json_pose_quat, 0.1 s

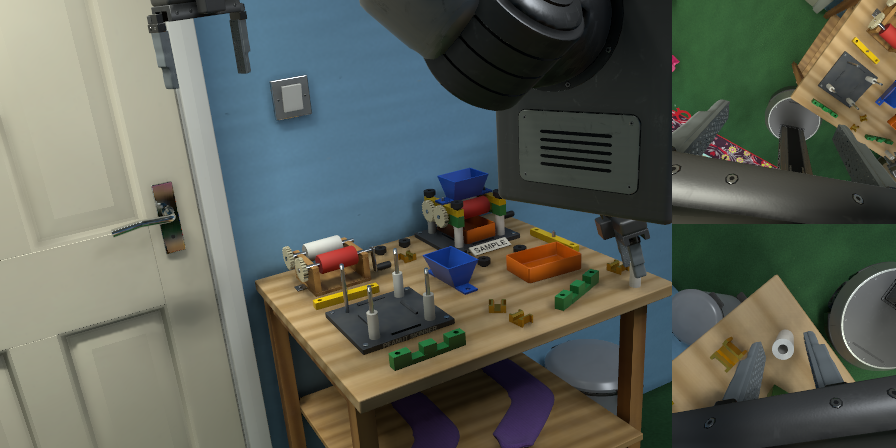R 226 -425 43, -17 -17 -97, -71 71 0, 42. L 556 226 518, 0 0 -100, 0 -100 0, 110. Base. Camera -236 743 611, 70 -63 -34, -70 -71 -12
{"right": {"position": [0.226, -0.425, 0.043], "rotation": [0.114, 0.379, -0.917, 0.048], "gripper": 0.042}, "left": {"position": [0.556, 0.226, 0.518], "rotation": [0.000, 1.000, 0.000, 0.000], "gripper": 0.110}, "base": [0.000, 0.000, 0.000]}

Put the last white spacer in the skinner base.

{"right": {"gripper": 0.010}}
